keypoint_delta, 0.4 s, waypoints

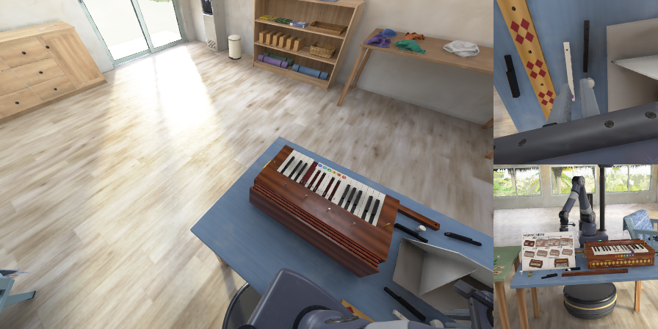R 537 617 -25, 0 100 1, 48 0 87, 15. Base. Camera 775, 0 78 63, 100 0 0

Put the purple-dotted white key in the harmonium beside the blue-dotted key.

R510566484495501502506501495 B500500500
